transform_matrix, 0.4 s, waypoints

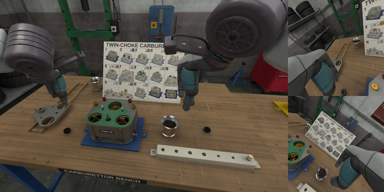R 719 -210 1044, 0 0 -100, 99 15 0, 23, tips 21 28 153, 22 88 155, 8 54 93. L 728 226 975, 1 1 -100, -62 -79 -1, 0, tips 30 -54 100, 26 -59 154, 8 -54 93. Camera 385 -147 1284, 80 14 -59, 16 -99 -1
right matrix: -0.147 0.989 0.002 0.719 0.989 0.147 -0.001 -0.210 -0.001 0.002 -1.000 1.044; gripper: 0.023; thumb: 0.021 0.028 0.153; index: 0.022 0.088 0.155; middle: 0.008 0.054 0.093
left matrix: 0.786 -0.618 0.011 0.728 -0.618 -0.786 0.009 0.226 0.003 -0.014 -1.000 0.975; gripper: 0.000; thumb: 0.030 -0.054 0.100; index: 0.026 -0.059 0.154; middle: 0.008 -0.054 0.093

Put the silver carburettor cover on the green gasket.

right matrix: -0.148 0.989 0.002 0.718 0.989 0.148 -0.002 -0.210 -0.002 0.001 -1.000 1.044; gripper: 0.024; thumb: 0.021 0.027 0.153; middle: 0.009 0.054 0.093
left matrix: 0.983 -0.182 0.012 0.756 -0.183 -0.983 0.030 0.335 0.006 -0.032 -0.999 0.933; thumb: 0.030 -0.055 0.100
